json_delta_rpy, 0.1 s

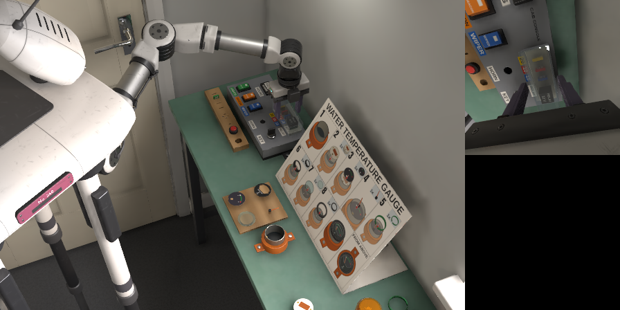R 805 -181 91, -1 0 -100, 88 -48 0, 56. Base. Camera -346 -982 1514, 49 44 -76, 64 -77 -3

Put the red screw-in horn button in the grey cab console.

{"arm": {"position": {"x": -0.9, "y": 1.0, "z": 5.3}, "rotation": {"roll": 0.0, "pitch": 0.0, "yaw": -0.8}}}
